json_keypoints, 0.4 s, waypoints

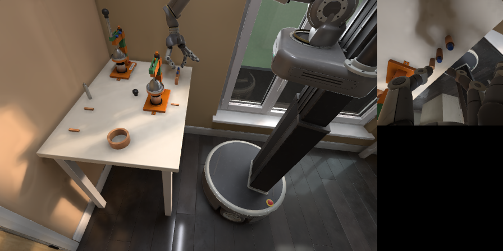R 634 -175 863, -26 23 -94, -69 -72 1, 33, tips 0 -30 175, 30 124 157, 0 27 178, -30 125 157. Base. Camera 254 767 1426, 18 -65 -74, -93 -35 8
{"arm": {"points": [665.0, -202.3, 975.6, 652.7, -156.1, 862.4, 616.0, -194.4, 863.1], "thumb": [0.0, -29.6, 175.4], "index": [30.3, 124.3, 157.2], "middle": [0.0, 26.8, 177.5], "ring": [-30.3, 124.6, 157.1]}, "base": [0.0, 0.0, 0.000]}

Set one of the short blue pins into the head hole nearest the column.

{"arm": {"points": [666.4, -200.4, 935.4, 653.7, -153.9, 822.3, 616.5, -192.7, 823.3], "thumb": [0.0, -30.6, 175.3], "index": [30.3, 124.1, 157.3], "middle": [0.0, 27.2, 177.4], "ring": [-30.3, 124.2, 157.9]}, "base": [-0.1, 0.0, 0.000]}
